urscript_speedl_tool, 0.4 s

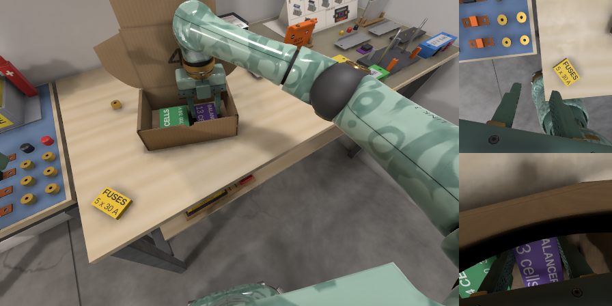R -67 380 403, 0 100 0, 98 0 22, 57. L -340 222 135, 0 100 0, 98 0 21, 39. Base. Camera 407, 0 82 57, 100 0 0

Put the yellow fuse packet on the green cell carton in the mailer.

speedl(in_tool([0.000, -0.002, 0.016, 0.00, 0.00, 0.00]), a=5) # right
rq_move(98) # right
speedl(in_tool([0.000, 0.000, 0.000, 0.00, 0.00, 0.00]), a=5) # left
rq_move(164) # left
set_base([0.000, 0.000, 0.000])
